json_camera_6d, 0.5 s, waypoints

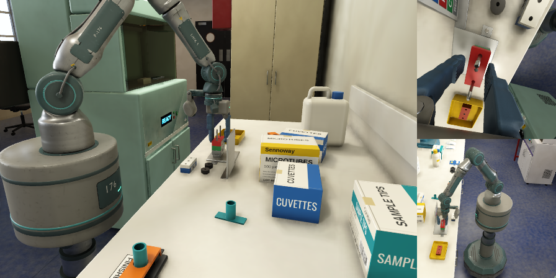R 19 -1 1105, 0 96 30, -97 -7 25, 43. Camera 399, -1 -95 -30
{"arm": {"position": [0.019, -0.001, 1.105], "rotation": [-0.256, 0.287, -0.923, -0.967, -0.072, 0.246], "gripper": 0.043}}

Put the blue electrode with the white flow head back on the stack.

{"arm": {"position": [-0.002, -0.064, 1.062], "rotation": [-0.256, 0.287, -0.923, -0.967, -0.071, 0.246], "gripper": 0.043}}
